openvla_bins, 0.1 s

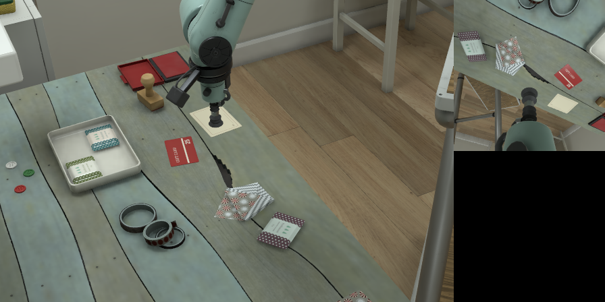R -18 -47 1276, 6 79 60, -93 -17 31, 40. Camera 872, -6 -80 -60

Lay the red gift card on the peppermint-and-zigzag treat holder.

120 128 144 128 128 128 255
